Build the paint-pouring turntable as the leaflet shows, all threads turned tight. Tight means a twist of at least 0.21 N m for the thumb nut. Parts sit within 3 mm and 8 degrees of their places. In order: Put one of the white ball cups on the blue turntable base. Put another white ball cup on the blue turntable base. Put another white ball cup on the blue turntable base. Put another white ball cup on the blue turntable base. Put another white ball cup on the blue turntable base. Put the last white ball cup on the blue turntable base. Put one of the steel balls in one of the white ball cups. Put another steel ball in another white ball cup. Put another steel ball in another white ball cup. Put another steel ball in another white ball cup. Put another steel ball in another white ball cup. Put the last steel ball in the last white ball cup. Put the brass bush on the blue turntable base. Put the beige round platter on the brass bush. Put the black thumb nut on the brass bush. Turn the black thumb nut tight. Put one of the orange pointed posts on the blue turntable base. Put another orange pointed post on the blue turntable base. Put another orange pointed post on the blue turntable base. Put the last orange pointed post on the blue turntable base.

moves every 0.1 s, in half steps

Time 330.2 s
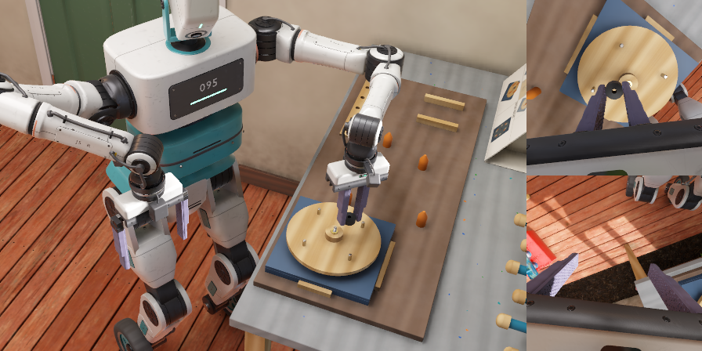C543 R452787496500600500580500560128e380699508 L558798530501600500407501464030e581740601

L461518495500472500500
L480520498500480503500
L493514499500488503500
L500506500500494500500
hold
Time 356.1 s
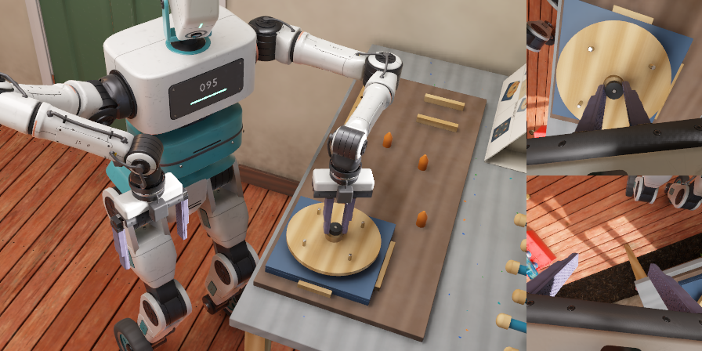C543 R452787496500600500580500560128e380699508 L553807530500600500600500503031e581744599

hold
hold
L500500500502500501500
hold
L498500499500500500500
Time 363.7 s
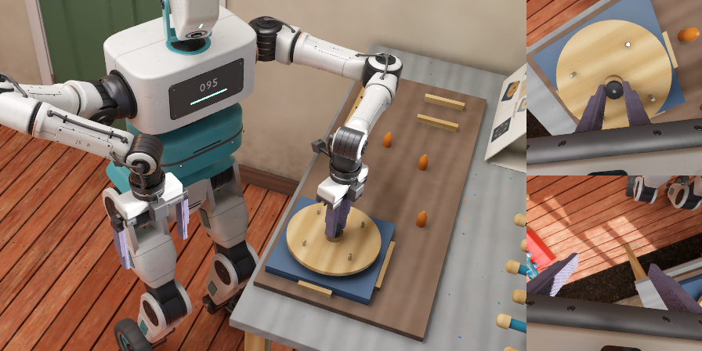C543 R452787496500600500580500560128e380699508 L553807530500600500570500571031e581745599

L500500500500550500500
L498500499500552500500
L498500499499552502500
L500500500499552502500
L500500500500552500500
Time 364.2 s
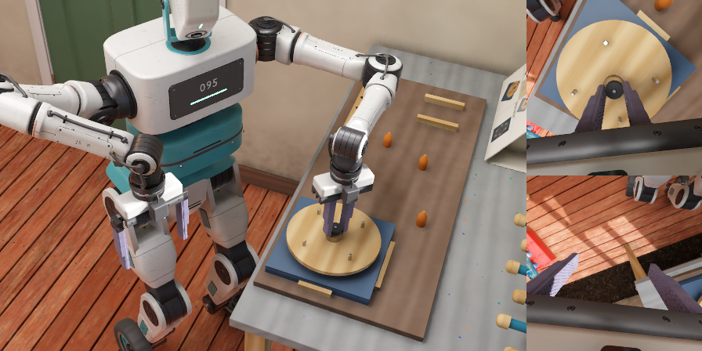C543 R452787496500600500580500560128e380699508 L553807530500600500595500532032e581745600

L500500500500540500500
L500500500500526500500
L500500500500520500500
L500500500500518500500
L500500500500516500500
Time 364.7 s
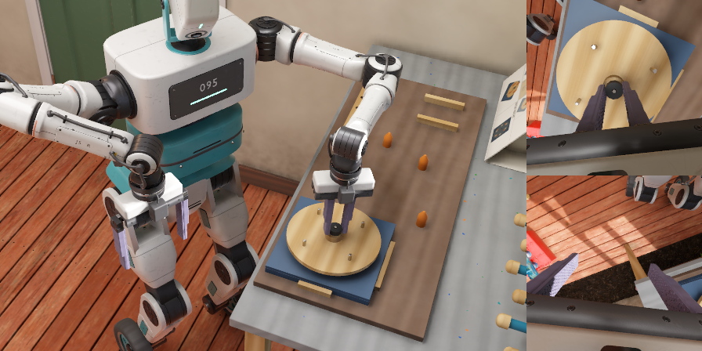C543 R452787496500600500580500560128e380699508 L553807530500600500600500510030e581745599

L500500500500520500500e502490501
L500500500500532500500
L500500500500540500513
L499500502499530502500
L500500500500498500500
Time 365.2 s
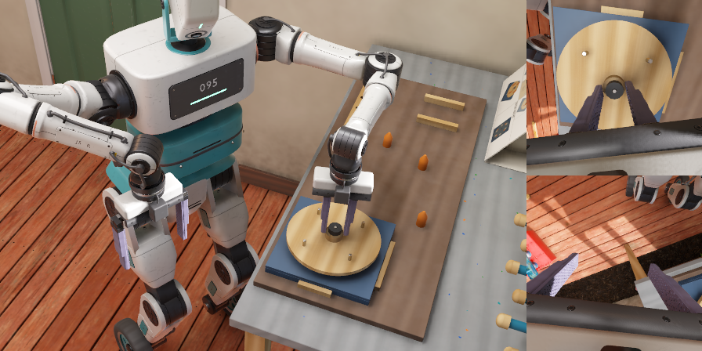C543 R452788496500600500580500560128e380699508 L552807530500600500599500487042e581744599

hold
hold
hold
hold
L500500500500458500500
L500500500500416500500
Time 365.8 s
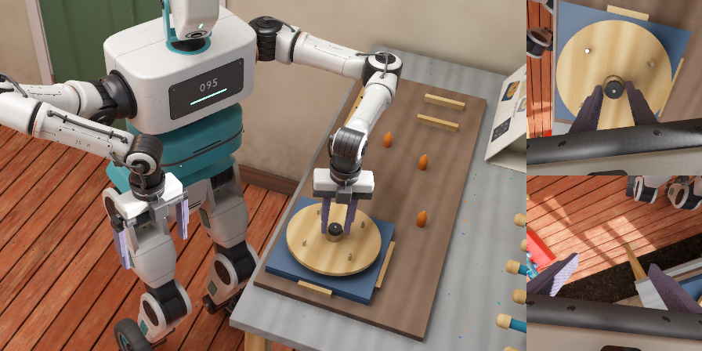C543 R452787496500600500580500560128e380699508 L552807529500600500600500504042e580744599

L500500500500402500500
L502500501500400500500
L502500501500400500500
L500500500500400500500
L500500500500400500500
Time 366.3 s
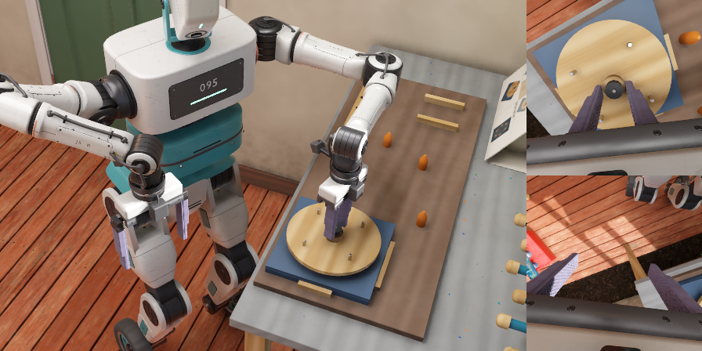C543 R452787496500600500580500560128e380699508 L553807530500600500556500583042e581744600

L499500502502400501500
L499500502502400501500
L500500500500408500500
L500500500500442500500
hold
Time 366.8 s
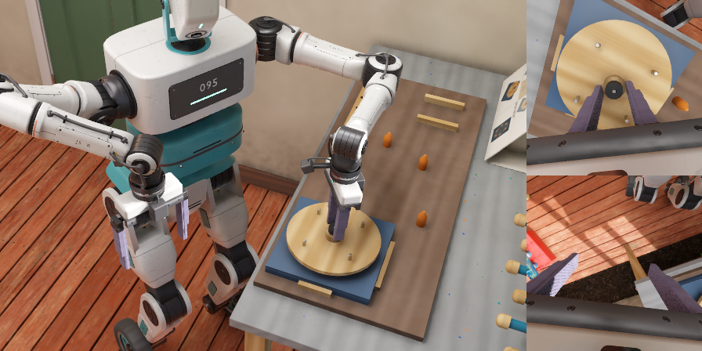C543 R452787496500600500580500560128e380699508 L552807530500600500479500598042e581745600

L500500500500496500500
L500500500500500500478e500490497
Le500490497
hold
hold
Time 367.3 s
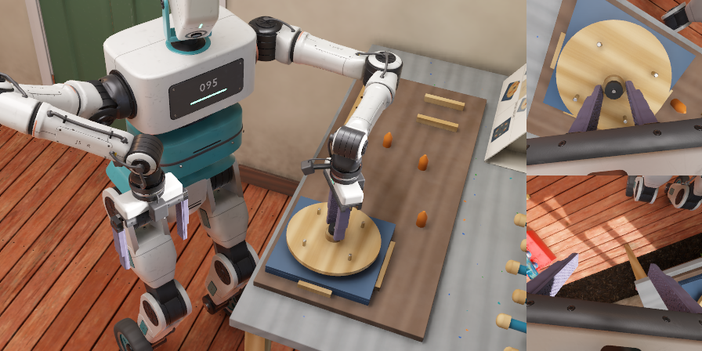C543 R452788496500600500580500560128e380699508 L553807530500600500477500597037e581743600

hold
L500500500
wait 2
L500500500500522500500
L500500500500544500500
L500500500500554500500
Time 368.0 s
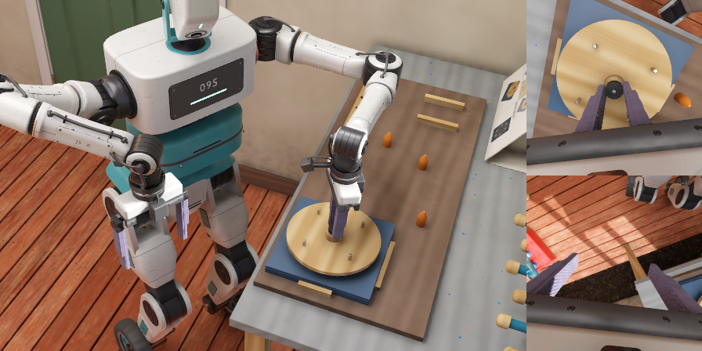C543 R452787496500600500580500560128e380699508 L553807530500600500492500600031e581743600

L500500500500550500500
L500500500500538500500
L500500500500526500500
L500500500500500500500
hold
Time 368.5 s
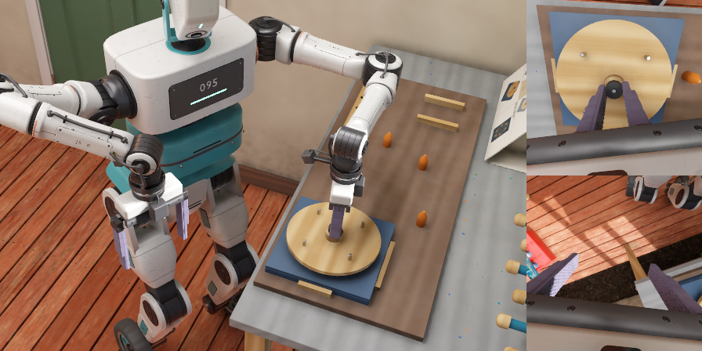C543 R452787496500600500580500560128e380699508 L553807530500600500519500598029e581744600

hold
hold
hold
L500500500500504500500
L500500500500512500500
L500500500500518500500
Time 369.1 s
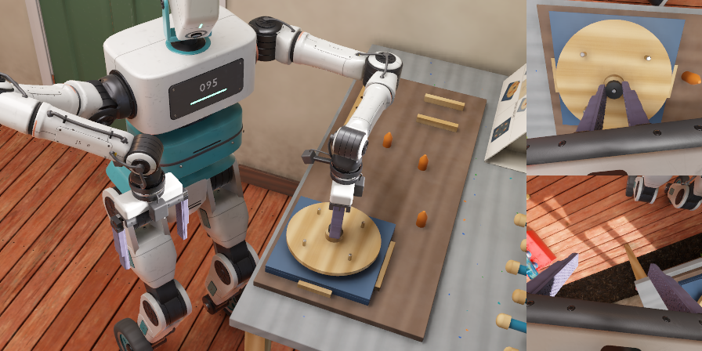C543 R452787496500600500580500560128e380699508 L553807530500600500521500598029e581744600

L500500500500518500500
hold
L500500500500508500500
hold
hold
L500498500500506500515
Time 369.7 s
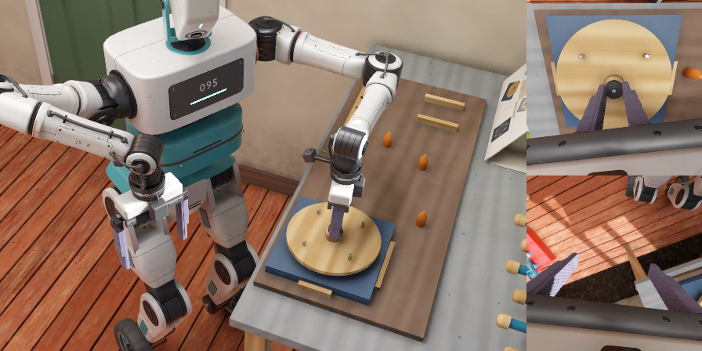C543 R452787496500600500580500560128e380699508 L553807530500600500525500597029e581744600

hold
hold
hold
L500498500
L500498500
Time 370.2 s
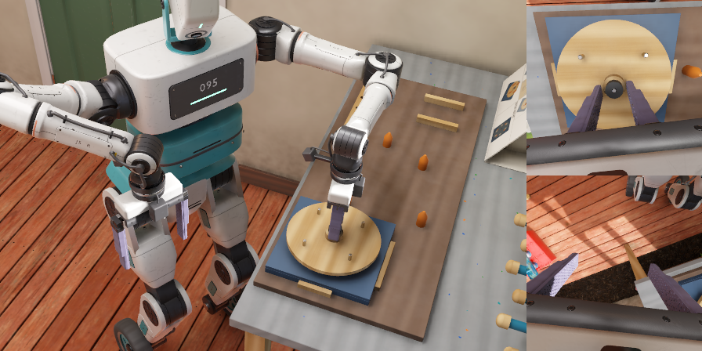C543 R452787496500600500580500560128e380699508 L553806530500600500527500596044e581744600

L500496500
L500492500
L500476503500492500500
L502462507500482500500
L509454529500474500500
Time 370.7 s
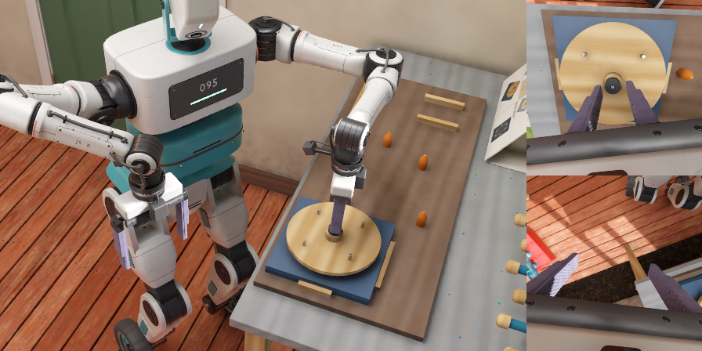C543 R452787496500600500580500560128e380699508 L553802530500600500521500598044e581741600

L518458556500468500494
L526484579500466500500
L530512590502466501500
L530530593502466501500
L528536592503466500500
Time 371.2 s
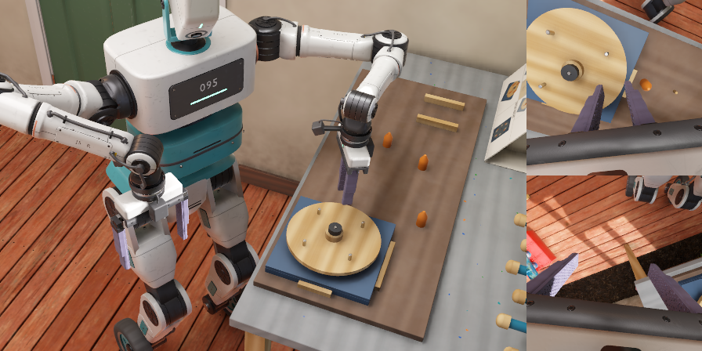C543 R452788496500600500580500560128e380699508 L560801553500600499487501599038e588741621

L527538585503466500500
L523534574502466501500
L518530558502466501500
L514526544500468500500
L509520526501476498500
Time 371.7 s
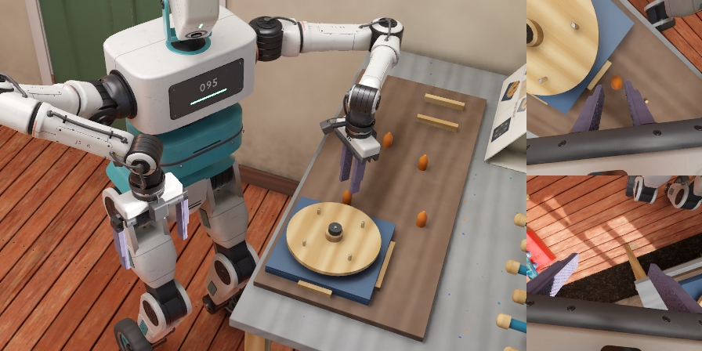C543 R452787496500600500580500560128e380699508 L565808569500600499459501591038e588745641

L502514513503486500500
L502508504502494501500
hold
L500500500
hold
hold
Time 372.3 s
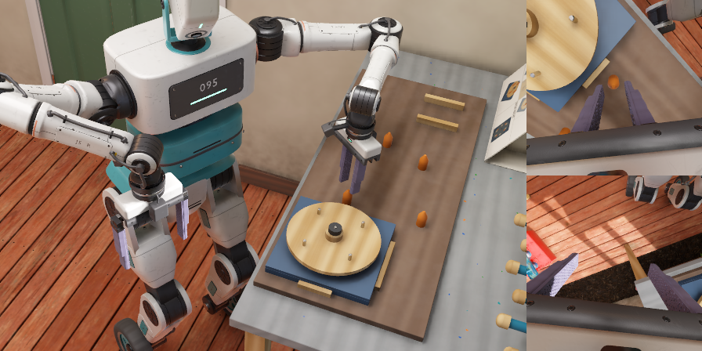C543 R452787496500600500580500560128e380699508 L566810571500600500453500588038e588746643

L501510498
L501522498
L501538498
L501546498e500508500
L500542500
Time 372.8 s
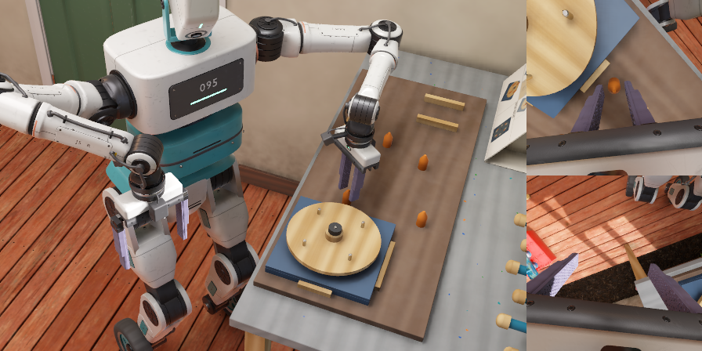C543 R452788496500600500580500560128e380699508 L566816571500600500453500588038e588748643

L500530500498500499488
L500518500
L500510500
hold
hold
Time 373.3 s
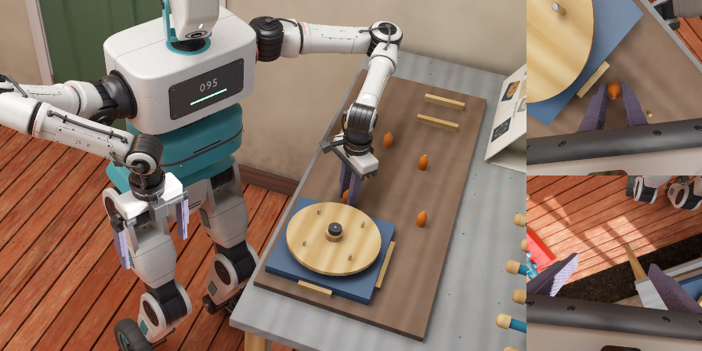C543 R452787496500600500580500560128e380699508 L566823571500600500453500588026e588749643

L500500500500500500488
hold
L500498500
L500488500
L500474497
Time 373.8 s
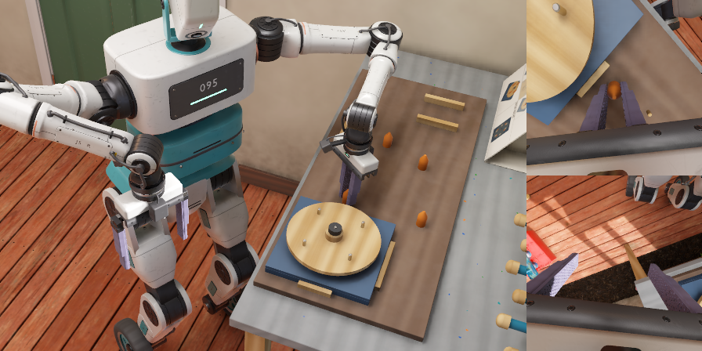C543 R452787496500600500580500560128e380699508 L566822571500600500453500588023e588749643

L499456492
L499442480
L497432458
L497430434
L496444417
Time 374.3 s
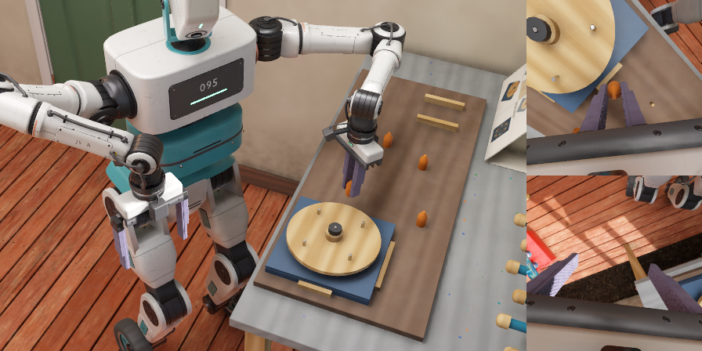C543 R452787496500600500580500560128e380699508 L565806562500600500453500588023e589744633

L495460405
L494472398e484480403
L495480394
L495486394498502499500
L495492397
